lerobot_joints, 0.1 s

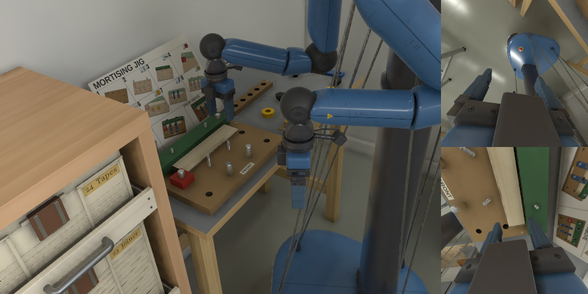R joints -14 -6 116 0 -111 -46, 385 -143 908, 0 0 -100, 87 -49 0, 58. L joints 0 -51 145 0 -94 0, 142 212 925, 0 1 -100, 0 -100 -1, 94. Torso joints 756. Base. Camera 134 964 1596, 19 -79 -58, -98 -16 -11
{"right_j1.pos": -14.1, "right_j2.pos": -5.7, "right_j3.pos": 116.4, "right_j4.pos": 0.0, "right_j5.pos": -110.6, "right_j6.pos": -46.3, "right_grip.pos": 62, "left_j1.pos": 0.4, "left_j2.pos": -51.4, "left_j3.pos": 145.0, "left_j4.pos": 0.0, "left_j5.pos": -93.6, "left_j6.pos": -0.4, "left_grip.pos": 100, "t1.pos": 756.4, "forward.pos": 0.0, "left.pos": 0.0, "turn_left.pos": 0.0}

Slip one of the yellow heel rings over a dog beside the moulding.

{"right_j1.pos": -14.4, "right_j2.pos": -5.8, "right_j3.pos": 116.6, "right_j4.pos": -0.2, "right_j5.pos": -110.7, "right_j6.pos": -46.1, "right_grip.pos": 62, "left_j1.pos": 2.3, "left_j2.pos": -51.6, "left_j3.pos": 145.0, "left_j4.pos": 0.1, "left_j5.pos": -93.3, "left_j6.pos": -2.3, "left_grip.pos": 100, "t1.pos": 756.4, "forward.pos": -16.8, "left.pos": 26.7, "turn_left.pos": -1.2}
